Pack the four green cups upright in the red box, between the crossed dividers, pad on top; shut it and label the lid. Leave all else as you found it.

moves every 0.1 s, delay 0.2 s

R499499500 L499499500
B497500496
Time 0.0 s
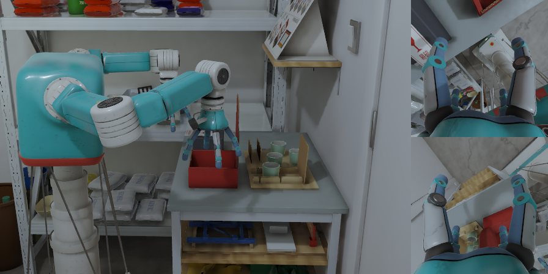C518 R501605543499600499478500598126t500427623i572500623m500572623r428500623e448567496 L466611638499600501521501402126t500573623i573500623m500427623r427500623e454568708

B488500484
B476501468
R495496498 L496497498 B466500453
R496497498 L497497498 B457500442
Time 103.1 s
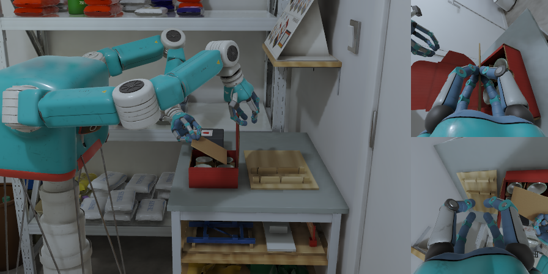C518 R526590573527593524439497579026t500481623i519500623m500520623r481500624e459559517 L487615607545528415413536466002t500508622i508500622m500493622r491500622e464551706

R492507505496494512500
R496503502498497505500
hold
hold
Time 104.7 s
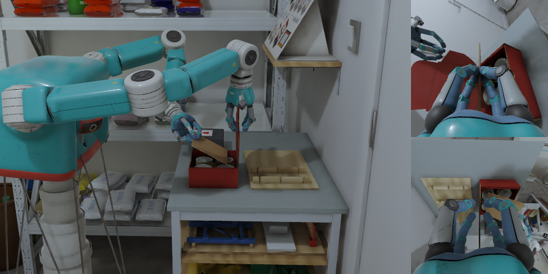C518 R521595575500598518431487571026t500481623i519500623m500520623r481500624e461558529 L489617606546525415415538465002t500508622i508500622m500493622r491500622e466555705

L505507500
L504507500t500492496i486500492m499513492r513500492
Lt500497499i495500498m500505498r505500498
L500500500t500501500i501500500m500499500r499500500
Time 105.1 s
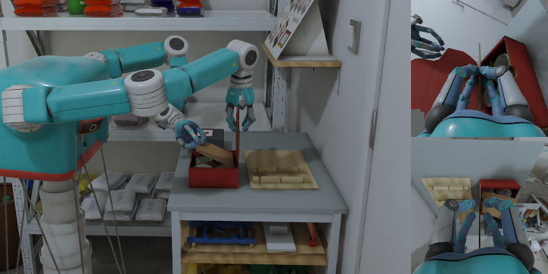C518 R521595575500598518431487571026t500481623i519500623m500520623r481500624e461558529 L491620606548522415417542464002t500508622i508500622m500493622r491500622e467559705

Lt500502500i502500500m500498500r498500500
Lt500503499i503500499m500497499r497500499
Lt500503499i503500499m500497499r497500499
hold
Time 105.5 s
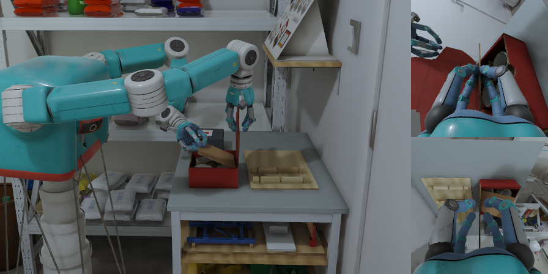C518 R521595575500598518431487571026t500481623i519500623m500520623r481500624e461558529 L492622606548522415417542464006t500510622i510500623m500491623r489500623e467560704

Lt500502500m500498500r498500500
Lt500501501i502500501m500497501r499500501
Lt500501501i503500501m500497501r499500501
Lt500501501r499500501
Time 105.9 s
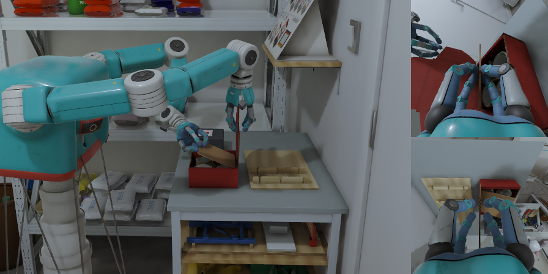C518 R521595575500598518431487571026t500481623i519500623m500520623r481500624e461558529 L492622606548522415417542464012t500513622i512500622m500488622r487500622e467560704

Lt500501501m500498501
Lr499500500
Lt500501500
L497498500
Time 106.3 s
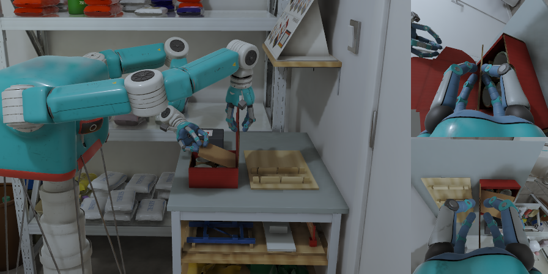C518 R521595575500598518431487571026t500481623i519500623m500520623r481500624e461558529 L492622606548522415417542464015t500514623i515500623m500486623r486500623e467560704

L489494500
L482490501499499501500
L482490501498496506500
L488491501496493513500t500501500i501500500m500499500
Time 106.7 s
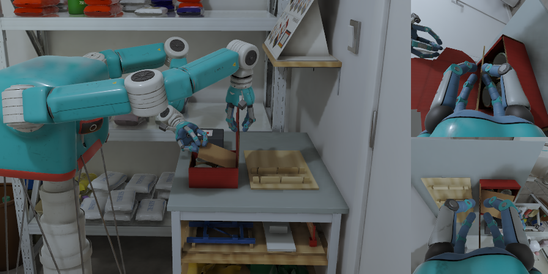C518 R521595575500598518431487571026t500481623i519500623m500520623r481500624e461558529 L489620606548522415417541464016t500515623i515500623m500485623r485500623e466559705

L495492501493489519500
L500492503491485523500
L505493504490482524500
L509492505489481524500i501500500m500499500r499500500
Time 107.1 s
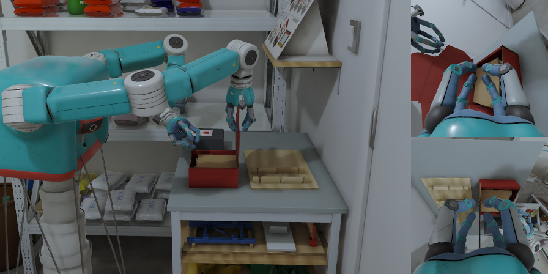C518 R521595575500598518431487571026t500481623i519500623m500520623r481500624e461558529 L486617606554526420416520450018t500516623i516500623m500485623r485500623e466557705

L512491506489480523500
L514490508489479521500t500501500m500499500r498500500
L515489509489478520500
L515489510489477519500i501500500m500499500
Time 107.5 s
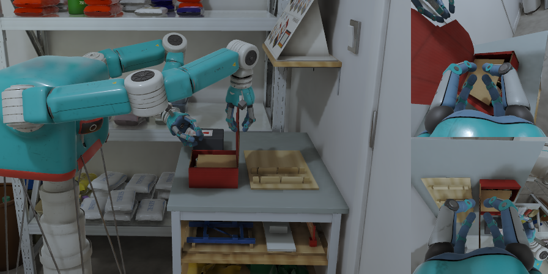C518 R521595575500598518431487571026t500481623i519500623m500520623r481500624e461558529 L490614609565535432433483428019t500516623i516500623m500484623r484500623e466555705

L514488511489476518500
L513488512489476517500t500501500m500499500
L513487513489475517500e499487496
L512487513488475516500i501500500m500499500r499500500e498486495
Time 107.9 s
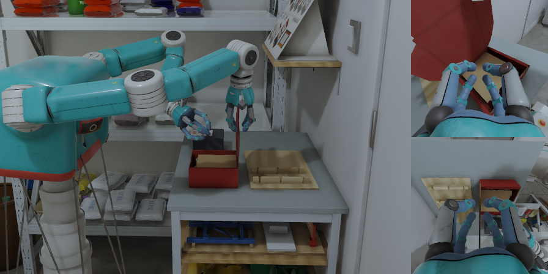C518 R521595575500598518431487571026t500481623i519500623m500520623r481500624e461558529 L497610614574545450470455416021t500517623i517500623m500483623r483500623e465551704

L511486513488475515500e498489497
L511487515489474515500
L510486515489474514500
L509487515488474514500t500501500i501500500m500499500r499500500
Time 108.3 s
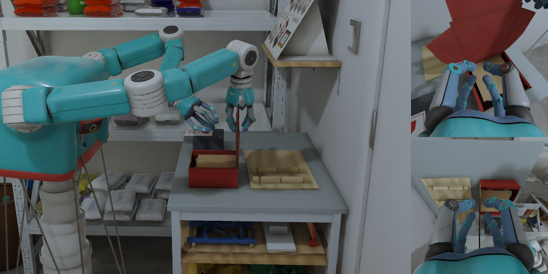C518 R521595575500598518431487571026t500481623i519500623m500520623r481500624e461558529 L503605620578555470514438422022t500518623i518500623m500482623r482500623e464546703

L509486515488473513500
L508486515488473513500
L508487514488473513500
L508488515488474513500t500501500i501500500m500499500r499500500
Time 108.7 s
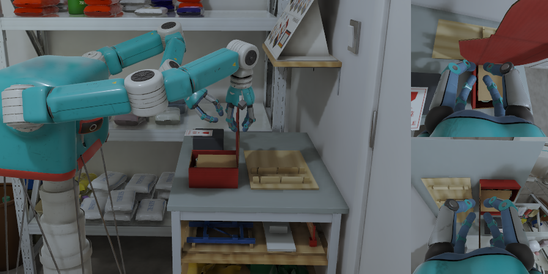C518 R521595575500598518431487571026t500481623i519500623m500520623r481500624e461558529 L507601627574566487549434444023t500518623i518500623m500482623r482500623e463543703

L508489514488474513500
L509489513488474513500
L509490512488474513500
L509491511488474513500
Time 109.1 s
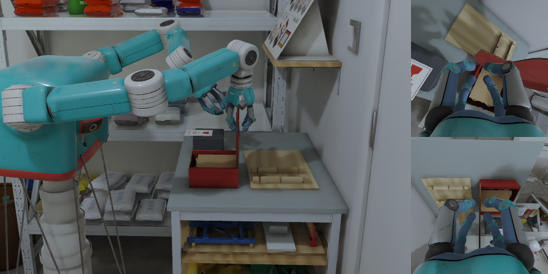C518 R521595575500598518431487571026t500481623i519500623m500520623r481500624e461558529 L511596634560580503579441487025t500519623i519500623m500481623r481500623e463542703

L509492510488474514500
L510493508488475515500
L512495504487475516500
L513497500487476516500
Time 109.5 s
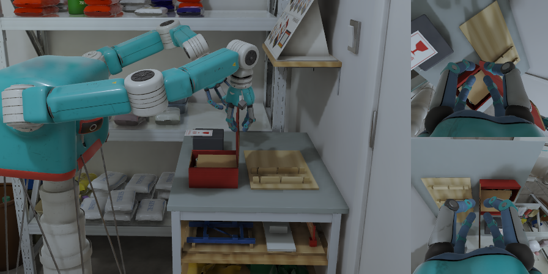C518 R521595575500598518431487571026t500481623i519500623m500520623r481500624e461558529 L514593638543590507587457524026t500519623i519500623m500481623r481500623e463542702

L513499493487479518500
L512501487488483519500e511509476
L509504484491489516500e510510476
R499498500 L506504486493494512500e509509479
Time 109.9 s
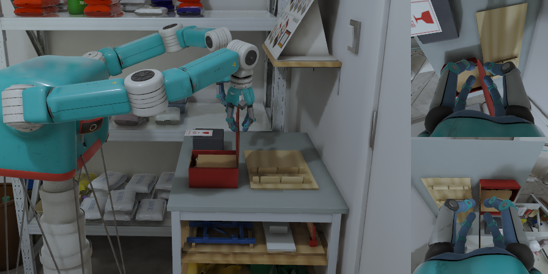C518 R521595575500598518431487571026t500481623i519500623m500520623r481500624e461559529 L520593637514599498578491562026t500519623i519500623m500481623r481500623e468546694

L502502492
L500499498499499501500
hold
hold
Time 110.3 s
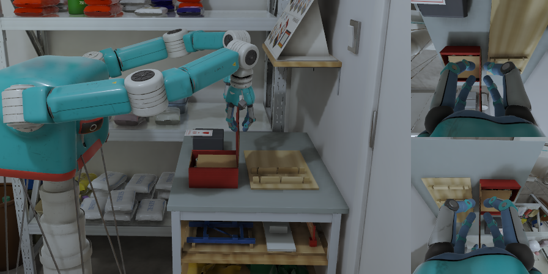C518 R521595575500598518431487571026t500481623i519500623m500520623r481500624e461558529 L522595632500599490572507569026t500519623i519500623m500481623r481500623e470549688

hold
L499499500500500500500
L499498501
hold
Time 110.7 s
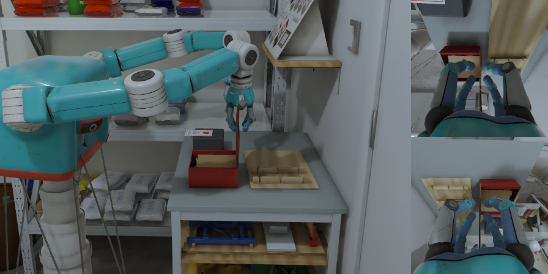C518 R521595575500598518431487571026t500481623i519500623m500520623r481500624e461558529 L522595632500599490572507569026t500519623i519500623m500481623r481500623e470549689

hold
R499500500 L499500500
R499506502 L500506499
R500513503 L501513498500501500500
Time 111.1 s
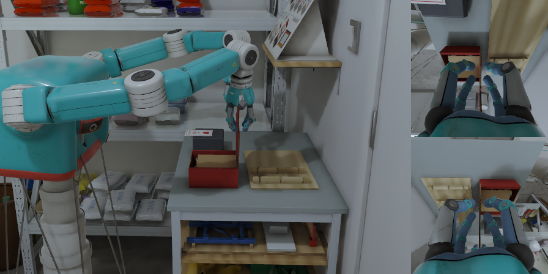C518 R521595575500598518431487571026t500481623i519500623m500520623r481500624e461558529 L522595632500599490572507569026t500519623i519500623m500481623r481500623e470549689

R500516504 L500516498
R499515503t500504500i495500500m500495500r505500500 L499515498t500497500i496500500m500505500r504500500
R499508502t500505500m500494500r506500500 L499508499t500496500i495500500
Rt500505500i494500500 L499502500t500496500m500505500r504500500
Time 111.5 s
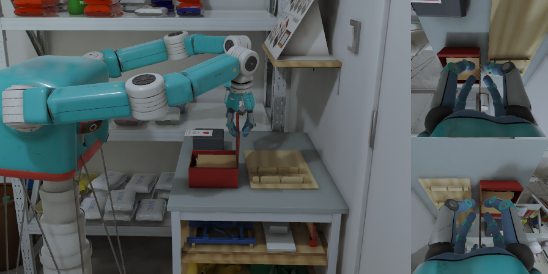C518 R521600576500598518430487571026t500481623i519500623m500520623r481500624e461561529 L522600632500599490573507568026t500519623i519500623m500481623r481500623e471551689

R499499500t500505500i494500500m500494500r506500500 Lt500496500i495500500m500506500r505500500
Rt500505500i494500500m500494500r506500500 Lt500496500i495500500m500506500r505500500
Rt500505500i494500500m500494500r506500500 Lt500496500i495500500m500506500r505500500
Rt500505500i493500499m500494499r507500499 Lt500496500i495500500m500506499r505500500
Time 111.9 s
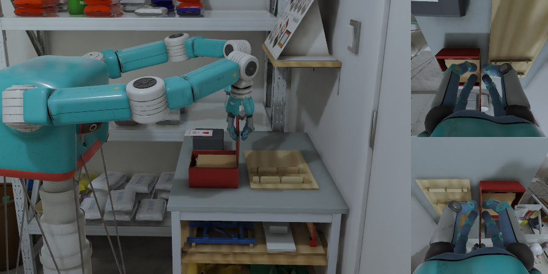C518 R521602577500598518430487571013t500487623i513500624m500513624r487500624e461563528 L522602632500599490573507568015t500515623i514500623m500486624r485500623e471553689

Rt500505500i497500499m500497499r507500499 Lt500496500i494500500m500506499r505500500
Rt500502499i495500498m500495498r504500498 Lt500495501i494500500m500506500r501500500
Rt500505497i490500495m500490495r509500495 Lt500501500i496500499m500501499r500500499
Rt500506495i488500493m500487493r511500493 Lt500497498i494500496m500506496r507500496
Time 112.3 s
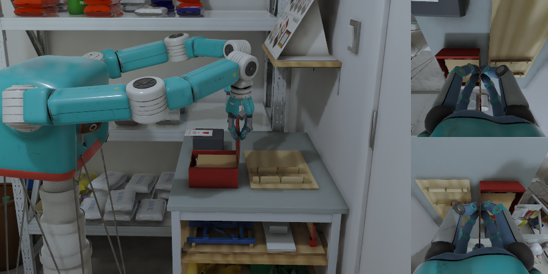C518 R521602577500598518430487571006t500491624i510500624m500510624r491500625e461563528 L522602632500599490573507568006t500511623i509500624m500491624r489500624e471553689

Rm500488494 Lt500493495i489500493m500511492r513500493
R499498500500501500500m500489494 L499498500500499500500t500490494i487500491m500515491r516500491
R497498500500506500500m500490494 L496498500500494499500m500514492r514500492
R494498500500512499500 L494498500500488499500r513500493
